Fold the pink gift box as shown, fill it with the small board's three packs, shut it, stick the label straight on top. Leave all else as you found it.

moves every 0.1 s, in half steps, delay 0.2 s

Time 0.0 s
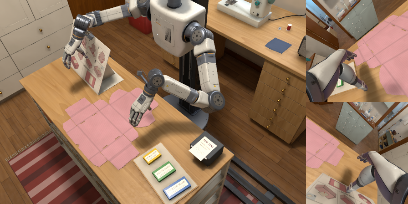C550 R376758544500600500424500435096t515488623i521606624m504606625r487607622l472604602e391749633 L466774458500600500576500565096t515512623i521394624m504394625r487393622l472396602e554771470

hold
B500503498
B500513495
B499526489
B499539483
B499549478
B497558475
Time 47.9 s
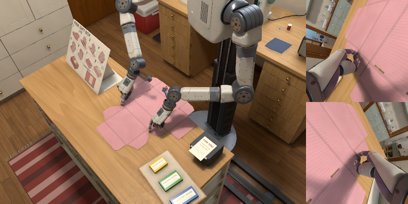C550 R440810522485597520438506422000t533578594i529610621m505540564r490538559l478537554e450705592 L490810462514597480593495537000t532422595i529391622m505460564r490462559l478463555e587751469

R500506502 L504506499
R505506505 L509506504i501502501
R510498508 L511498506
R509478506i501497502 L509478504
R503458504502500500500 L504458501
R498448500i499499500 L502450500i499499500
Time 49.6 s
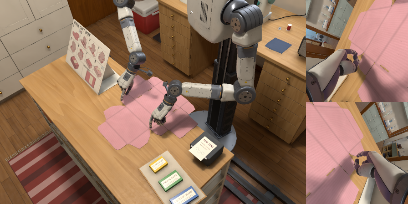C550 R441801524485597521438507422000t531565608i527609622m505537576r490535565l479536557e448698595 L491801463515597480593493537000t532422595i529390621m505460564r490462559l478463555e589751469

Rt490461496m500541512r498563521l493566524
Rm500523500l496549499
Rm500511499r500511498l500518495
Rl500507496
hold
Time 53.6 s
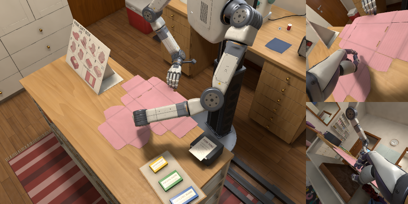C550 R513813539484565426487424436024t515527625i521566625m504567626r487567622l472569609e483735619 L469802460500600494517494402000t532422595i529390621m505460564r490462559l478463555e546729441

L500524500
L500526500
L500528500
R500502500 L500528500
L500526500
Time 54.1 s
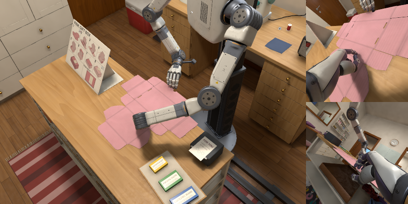C550 R513813539484565426487424436024t515527625i521566625m504567626r487567622l472569609e483735619 L468808460501600494517494402000t532422595i529390621m505460564r490462559l478463555e544730444

L502518500
L502518502
hold
Li499502501
hold
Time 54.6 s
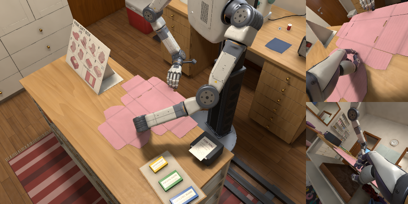C550 R513813539484565426487424436024t515527625i521566625m504567626r487567622l472569609e483735619 L468811460500600496517496402000t532422595i529389621m505460564r490462559l478463555e542730446

hold
hold
R494500501 Li498502501
hold
Li498503501
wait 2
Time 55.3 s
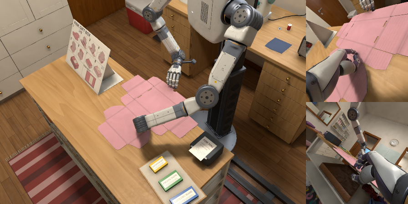C550 R512813539484565426487424436024t515527625i521566625m504567626r487567622l472569609e483735619 L468811460500600497517497401000t532422595i529389621m505460564r490462559l478463555e542730446

R495500497
R479500486
R460500473e480494481 Li498503502
R448500465
R453496466
R467472476502500500500
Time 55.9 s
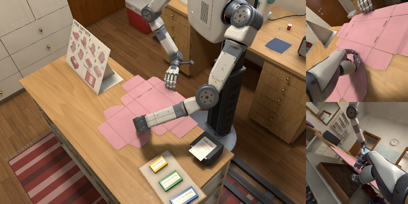C550 R508813536484565426487424436024t515527625i521566625m504567626r487567622l472569609e481734618 L468810460500600497517497401000t532422595i529390621m505460564r490462559l478463555e542730446

R479442486504500499500 Li498502501
R484416491506500499500
R481402485506500499500
R473400479506500497500t500501499e460438536 Li498501500
R466402472506498497500
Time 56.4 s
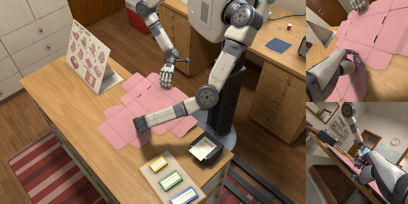C550 R501800531484568428487426434025t515526625i521566625m504567626r487567622l472569609e474727620 L468810460500600497517497401000t532422595i529390622m505460564r490462559l478463555e542730446

R459408465506498499500t499502499 Li498502500
R451412458508500498500 Li498503501
R444420454508500498500t499503500 Li498504501
R439426449506500499500t499504500e469454496
R432436442506500499500e466458484
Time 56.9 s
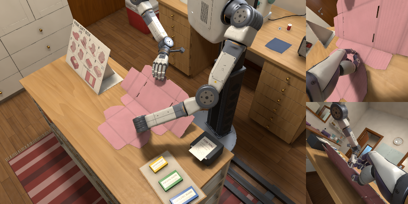C550 R492777523485572433486431429026t515525624i521566625m504567626r487567622l472569609e466712628 L468811460500600497517497401000t532422595i529389621m505460564r490462559l478463555e542730446

R427446437506500497500t499504499e467464476 Li498505502
R424458435507500497500t499504499e467470468 Li498503502
R420468434508500498500e466472460
R420478434508500498500e469476453 Li498504502
R422488434506500499500e472482448
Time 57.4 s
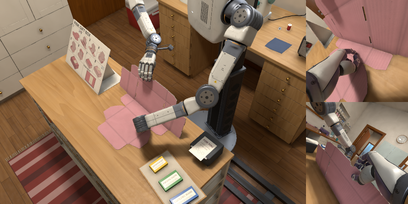C550 R475763508487577437485436425024t515527624i521566625m504567626r487567622l472569609e457702624 L468811460500600497517497401000t532422595i529390621m505460564r490462559l478463555e542730446

R435496445504500499500e477486454
R454502462504500499500e485492466
R491502496500502500500
R530502529
R559506554494500501500e521512545 Li498505502
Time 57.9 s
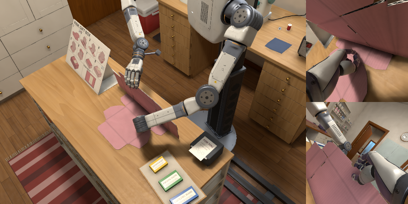C550 R461761496488579440485439422023t515528624i521566625m504567626r487567622l472569609e451698613 L468811460500600497517497401000t532422595i529390621m505460564r490462559l478463555e542730446

R571510564492500502500t499500500e526516550
R574522565492500502500t499499500e532524549
R569530562494500501500e533526543
R561534553494500501500t500498500e529524533
R547532542 L502510500
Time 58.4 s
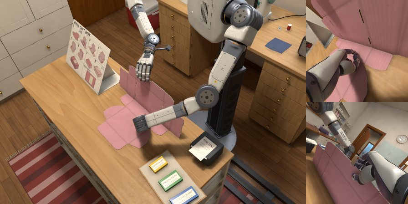C550 R476763509486576437485435425022t515529624i521566625m504567626r487567622l472569609e456701623 L468810460500600497517497401000t532422595i529390622m505460564r490462559l478463555e542730446

R532528528496500501500 L502486502
R522522518t500499501 L508458498494498499500
R517516513 L533442479504492501500
R517514513498498500500 L558446460513486506500i501497499
R512510508t500501500 L550466464513488504500
